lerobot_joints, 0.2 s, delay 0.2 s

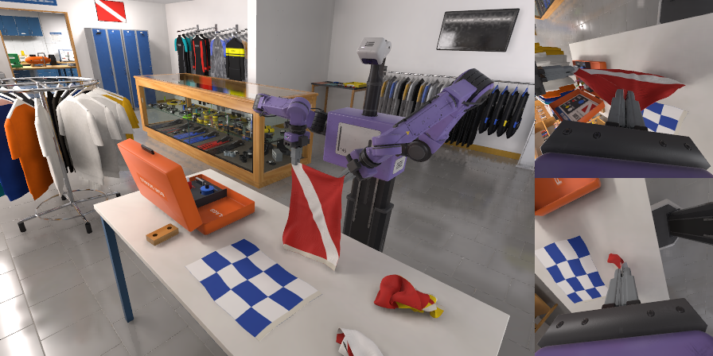R joints 113 43 88 116 -31 -116 32, 406 -110 340, 0 1 -100, -98 17 0, 3. L joints 164 27 12 116 31 -63 1, 430 124 349, -6 -65 -76, 20 74 -64, 6. Torso joints 825. Base. Camera 1297 604 776, -65 -64 -41, -71 71 2
{"right_j1.pos": 112.6, "right_j2.pos": 43.2, "right_j3.pos": 88.2, "right_j4.pos": 116.1, "right_j5.pos": -30.6, "right_j6.pos": -115.9, "right_j7.pos": 32.3, "right_grip.pos": 3, "left_j1.pos": 164.4, "left_j2.pos": 27.1, "left_j3.pos": 12.4, "left_j4.pos": 116.0, "left_j5.pos": 31.0, "left_j6.pos": -62.8, "left_j7.pos": 1.1, "left_grip.pos": 7, "t1.pos": 824.9, "forward.pos": 0.0, "left.pos": 0.0, "turn_left.pos": 0.0}

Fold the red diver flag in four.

{"right_j1.pos": 120.8, "right_j2.pos": 47.2, "right_j3.pos": 89.6, "right_j4.pos": 113.8, "right_j5.pos": -16.6, "right_j6.pos": -126.7, "right_j7.pos": 28.4, "right_grip.pos": 1, "left_j1.pos": 171.1, "left_j2.pos": 38.6, "left_j3.pos": 23.3, "left_j4.pos": 120.2, "left_j5.pos": 18.0, "left_j6.pos": -62.1, "left_j7.pos": 26.0, "left_grip.pos": 0, "t1.pos": 824.7, "forward.pos": 0.0, "left.pos": 0.0, "turn_left.pos": 0.0}
